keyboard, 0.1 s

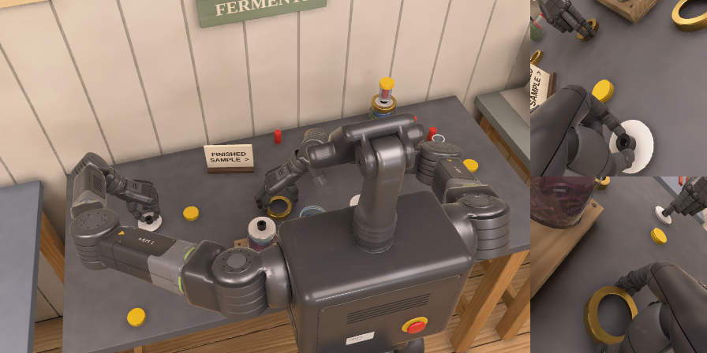R -13 1117 882, 0 100 0, -97 0 -23, 69, tips 15 9 125, 24 95 127, 6 91 125, -10 42 56, -22 42 51. L -375 1106 844, 0 100 0, -99 0 -11, 8, tips 15 -30 124, 15 -60 125, 6 -45 63, -10 -43 56, -22 -41 51. Base. Camera 1134, -4 75 66, 100 5 0

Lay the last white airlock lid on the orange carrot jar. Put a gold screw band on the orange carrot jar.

R> d1 r9 x15 ring 0 2 -1 L> d1 r10 s1 x8
